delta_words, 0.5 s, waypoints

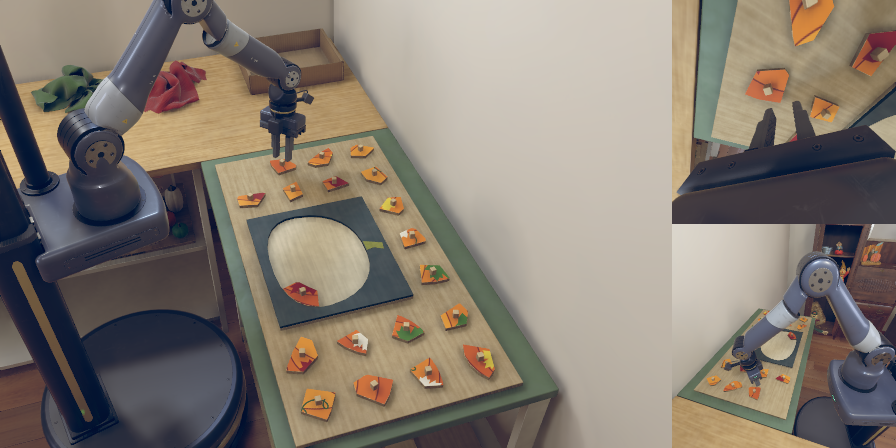R -145 1038 1411, -6 99 -13, 87 -1 -48, 27. Base. Camera 1915, 0 67 74, 100 0 0

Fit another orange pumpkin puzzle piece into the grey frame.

R left 4 down 18 away 29 cw 4
